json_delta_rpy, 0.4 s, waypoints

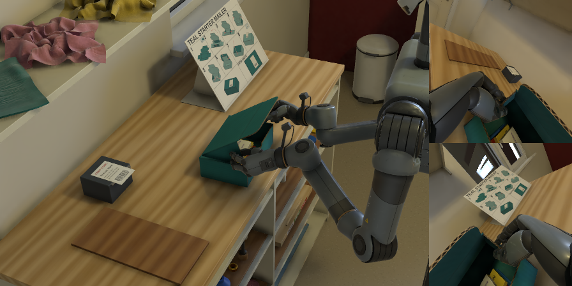R 548 -150 109, 85 45 -29, 43 -89 -13, 5, tips 17 35 123, 24 57 126, 6 56 125, -14 43 57. L 544 74 112, 84 -45 -30, -43 -89 14, 7, tips 15 -34 124, 24 -58 127, 6 -57 126, -14 -43 56. Base. Camera -26 1414 1248, 35 -72 -60, -92 -40 -5

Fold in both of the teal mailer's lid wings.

{"right": {"position": {"x": 1.8, "y": 0.8, "z": -4.0}, "rotation": {"roll": -0.2, "pitch": 0.8, "yaw": 0.4}, "grip": 0.24, "thumb": {"thumb_x": 0.0, "thumb_y": -9.1, "thumb_z": 0.0}, "index": {"index_x": 1.1, "index_y": 12.4, "index_z": -1.7}, "middle": {"middle_x": 0.0, "middle_y": 10.5, "middle_z": 0.0}, "ring": {"ring_x": 0.0, "ring_y": -1.0, "ring_z": 5.0}}, "left": {"position": {"x": 0.8, "y": -1.8, "z": 0.0}, "rotation": {"roll": 0.2, "pitch": 1.0, "yaw": -0.6}, "grip": 0.27, "thumb": {"thumb_x": 1.0, "thumb_y": 9.6, "thumb_z": -0.8}, "index": {"index_x": 1.2, "index_y": -14.5, "index_z": -1.5}, "middle": {"middle_x": 0.0, "middle_y": -11.2, "middle_z": -1.8}, "ring": {"ring_x": 0.0, "ring_y": 1.0, "ring_z": 5.0}}, "base": {"forward": -0.1, "left": 0.0, "turn_left": 0.0}}
